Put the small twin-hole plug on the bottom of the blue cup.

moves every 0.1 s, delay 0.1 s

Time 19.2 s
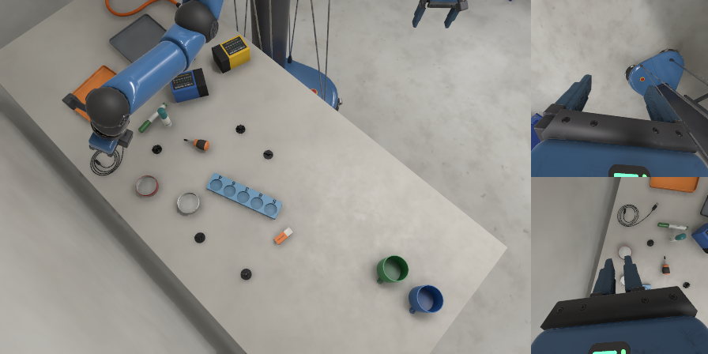C570 R392699349464593511538503593020e453666409 L632735470500600491400500502094e579700530

R446482527499515504500
R446483527499515503500
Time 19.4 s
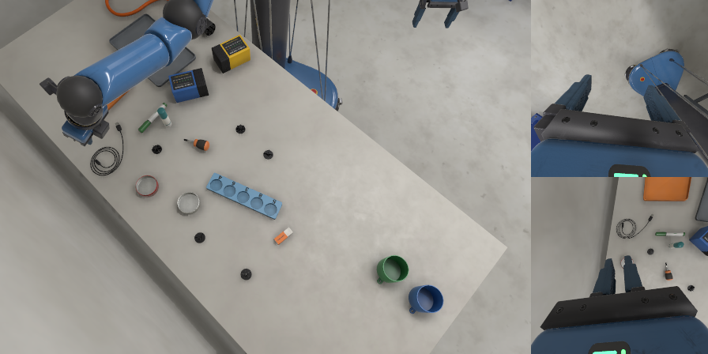C570 R383696354463592514546505589020e447663410 L632735470500600491400500502094e579700530

R448483526499514503500
R455485523500513503500
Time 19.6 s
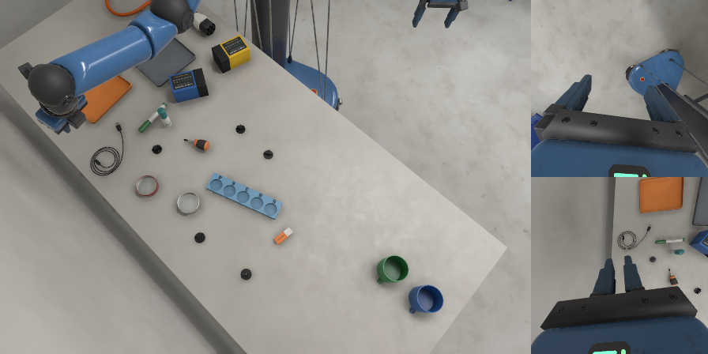C570 R372692360463591517555506583020e440658411 L632735470500600491400500502094e579700530

R463487519500511503500
R472490514499508502500
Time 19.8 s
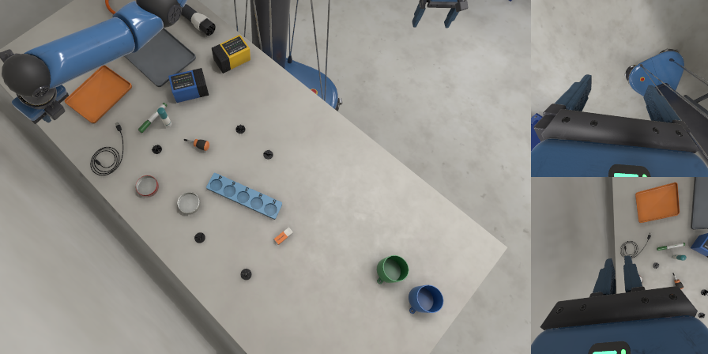C570 R363689364463591521562507578020e435654411 L632735470500600491400500502094e579700530

R481493509499505501500
R491497504
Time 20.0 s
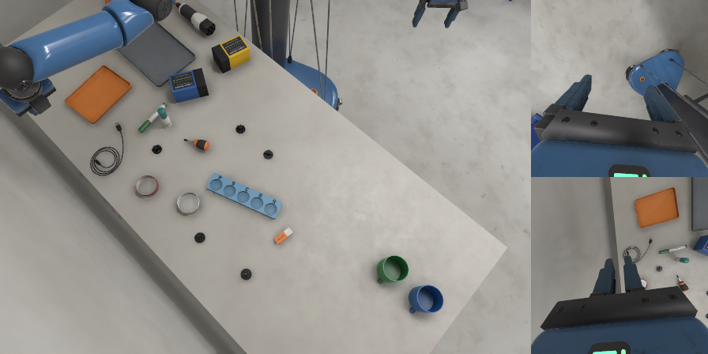C570 R358688366463590522566509575020e432651412 L632735470500600491400500502094e579700530

R497499501
hold
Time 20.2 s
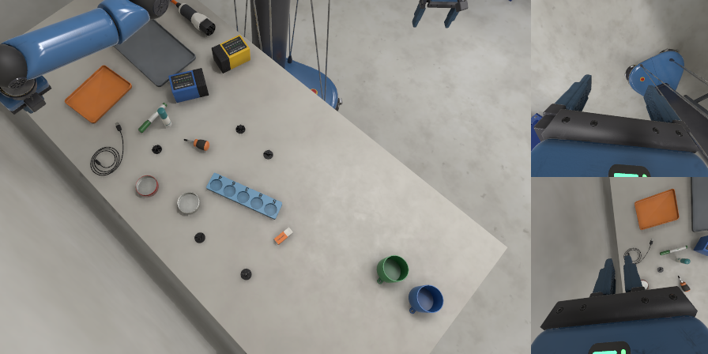C570 R358688366463590522566509575020e432650412 L632735470500600491400500502094e579700530

hold
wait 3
R501503501e500504500 L500503500e500504500
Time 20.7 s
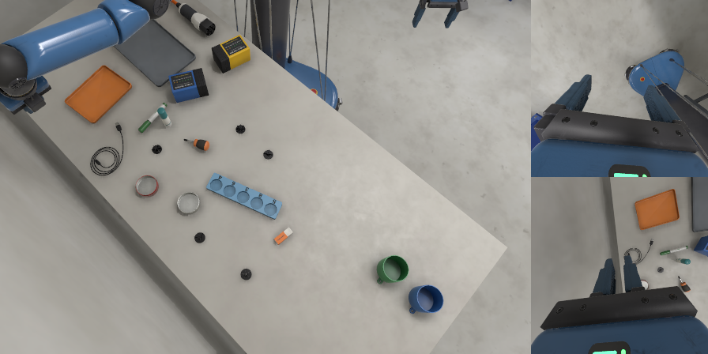C570 R358688366463590522566509575020e432650412 L632735470500600491400500502094e579700530

R501507501e500508500 L500507500e500508500
R500511500e500512500 L500511500e500512500
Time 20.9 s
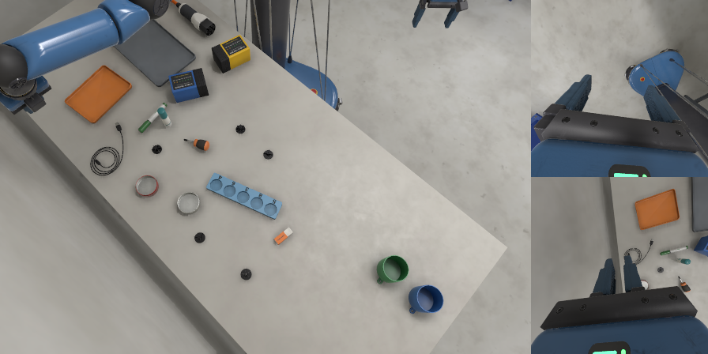C570 R358689367463590522566509575020e432652412 L632736470500600491400500502094e579702530

R500514500e500514499 L500515500e500515500
R500518500e500518500 L500518500e500518500
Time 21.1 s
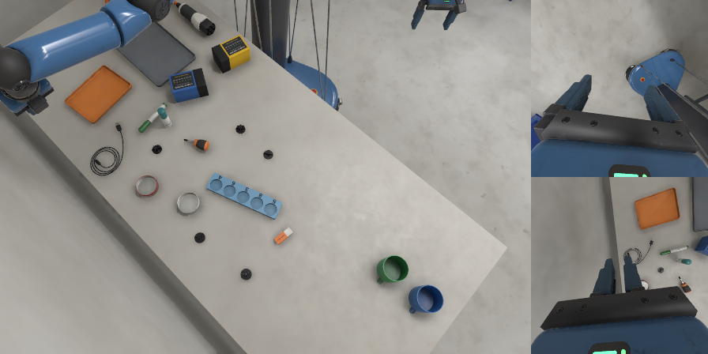C570 R358693367463590522566509575020e432655412 L632740470500600491400500502094e579705530

R500521500e500520500 L500521500e499520501
R500524500e500521500 L500524500e499521501
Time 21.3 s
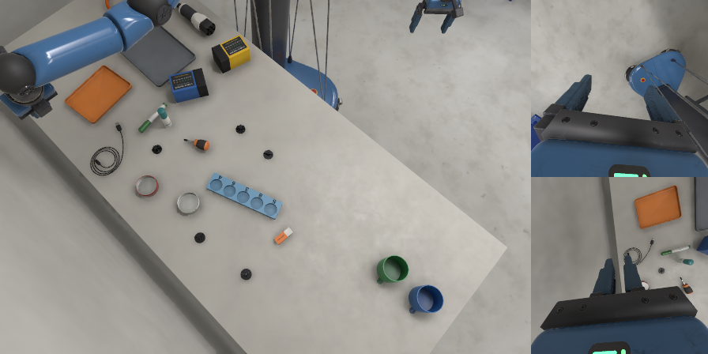C570 R358696366463590522566509575020e432660412 L632743470500600491400500502094e579709530

R500524500e500521500 L500524500e499521501
R500521500e500521500 L500521500e500520500
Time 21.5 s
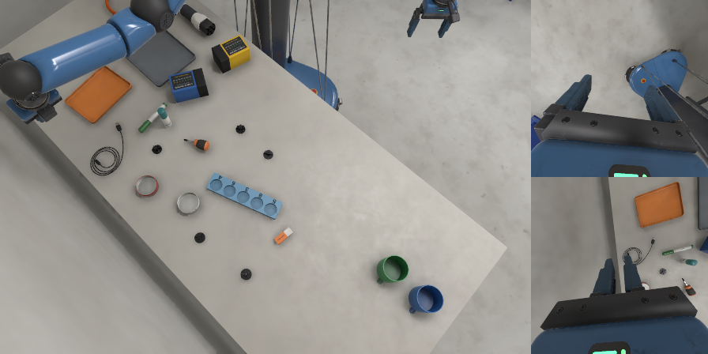C570 R358702366463590522566508575020e432665412 L632749470500600491400500502094e578714530

R500520500e500520500 L500520501e500520500
R500520500e500520500 L500520501e500520500
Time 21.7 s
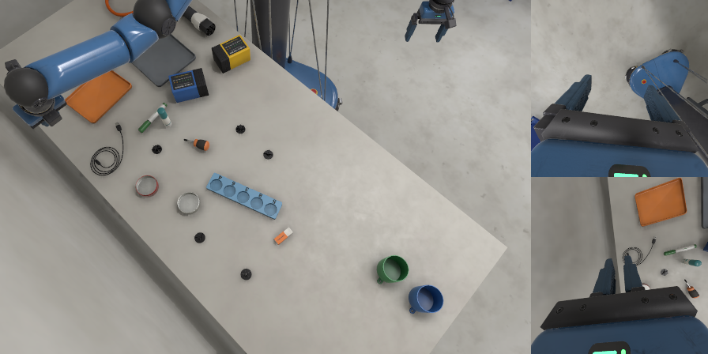C570 R358706366463590522566509575020e432669412 L632754470500600491400500503094e578718530

R500519500e500520500 L500519500e500520500
R500519501e500520500 L500519500e500520500
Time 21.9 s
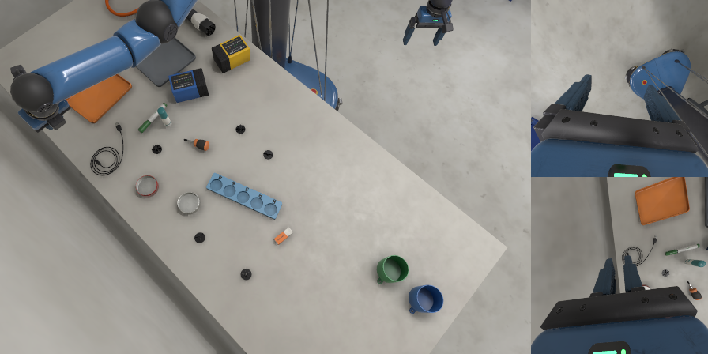C570 R358711366463590522566509575020e432673412 L632758470500600491400500502094e578723530

R500519501e500520500 L500519500e500520500
R500520500e500520500 L500520500e500520500
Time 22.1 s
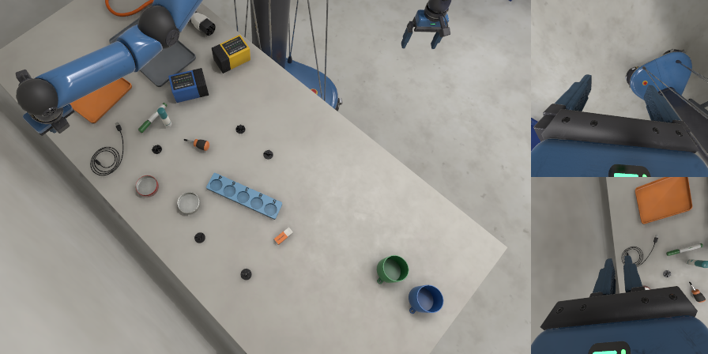C570 R358715367463590522566509575020e432678412 L632763470500600491400500502094e578727530

R500519500e500519499 L500519500e500520500
R500518500e500519499 L500519500e500520500
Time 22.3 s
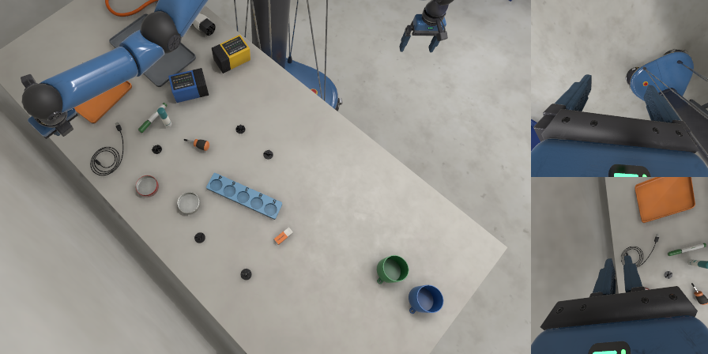C570 R358721366463590522566509575020e432682412 L632768470500600491400500502094e578732530

R500520500e500520500 L500520500e500520500
R500520500e500520500 L500520500e500520500
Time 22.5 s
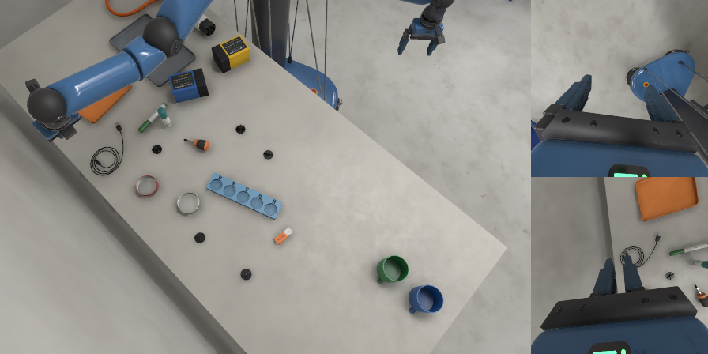C570 R358724366463590522566509575020e432687412 L632771470500600491400500502094e578736530

R500520500e500520500 L500519500e500520500
R500518500e500520500 L500519500e500520500
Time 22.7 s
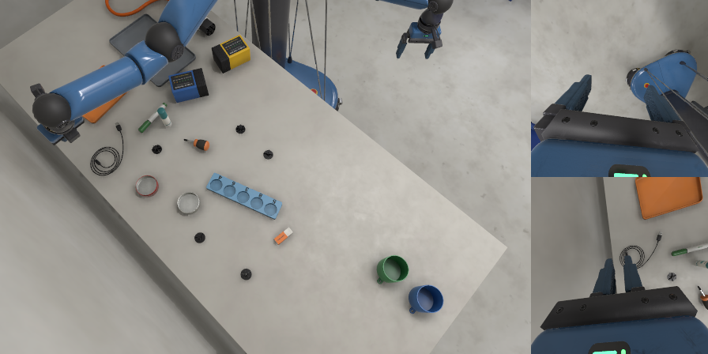C570 R358729366463590522566509575020e432691412 L632776470500600491400500502094e578741530

R500520501e500520500 L500520500e500520500
R500520501e500520500 L500520501e500520500
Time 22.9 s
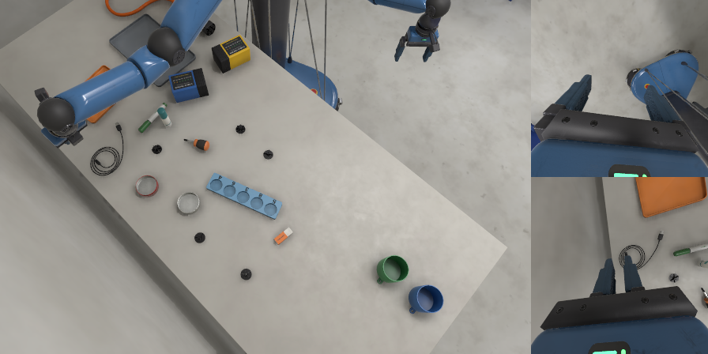C570 R358733366463590522566509575020e432696412 L632780470500600491400500502094e578745530

R500519500e500520500 L500519501e500520500
R500519500e500520499 L500520500e500520500
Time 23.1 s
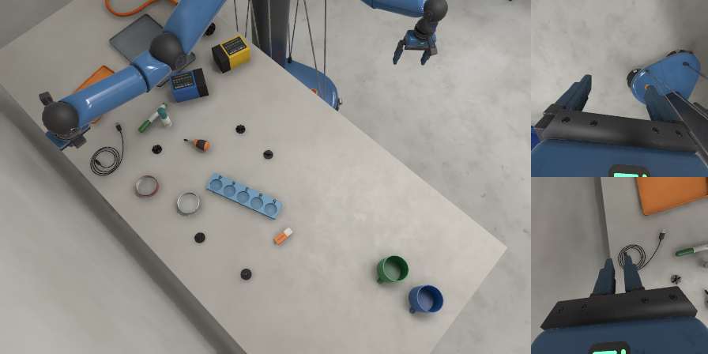C570 R358739366463590522566509575020e432700412 L632786470500600491400500502094e578750530

R500519500e500520500 L501519500e500520500
R500520500e500520500 L500519500e500520500
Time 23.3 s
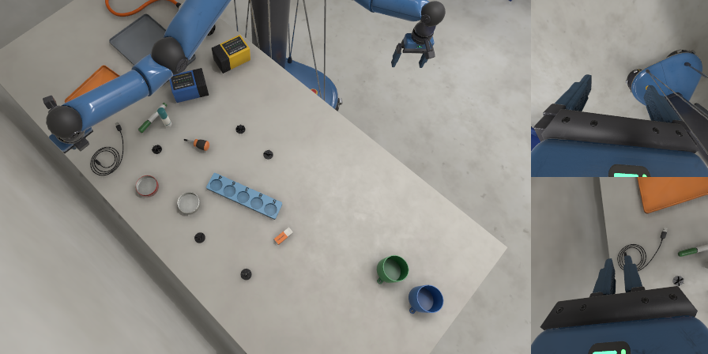C570 R358742366463590522566509575020e432705412 L632789470500600491400500502094e578754530

R500520500e500520500 L500520500e500520500
R500519500e500520500 L500520500e500520500
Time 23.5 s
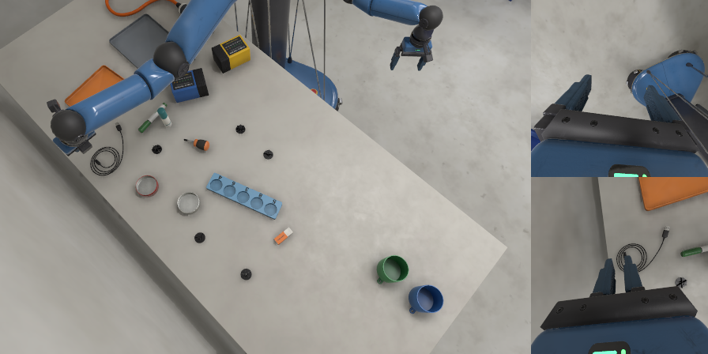C570 R358746366463590522566509575020e432709412 L632794470500600491400500502094e578758530

R500520500e500520500 L500520500e500520500
R500519500e500520500 L500519500e500520500
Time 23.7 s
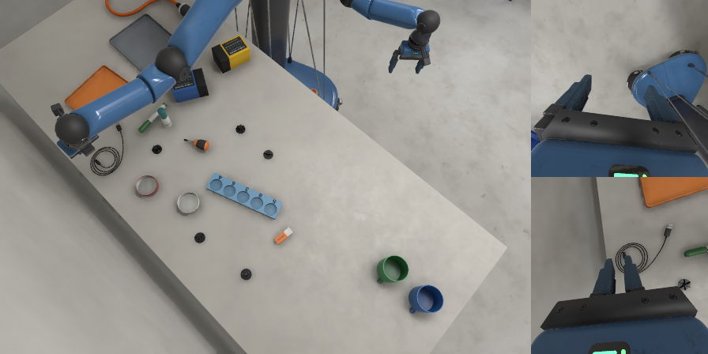C570 R358751366463590522566509575020e432713412 L632798470500600491400500502094e578763530

R500520500e500520500 L500520500e500520500
R500519500e500520500 L500519500e500520500
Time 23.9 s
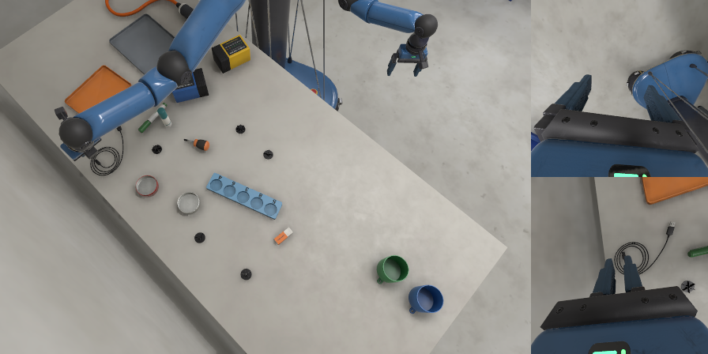C570 R358755366463590522566509575020e432718412 L632802470500600491400500502094e578767530

R500520501e500521500 L500520500e500520500
R500520501e500520500 L500520500e500520500
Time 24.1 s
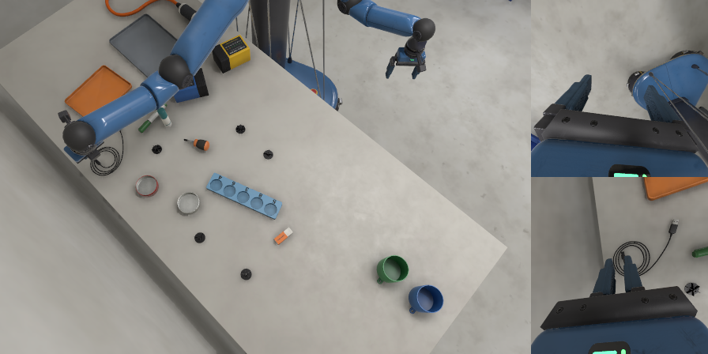C570 R358760366463590522566509575020e432722412 L632807470500600491400500502094e578772530

R500518500e500520500 L500518500e500520500
R500515500e500519499 L500515501e501520499
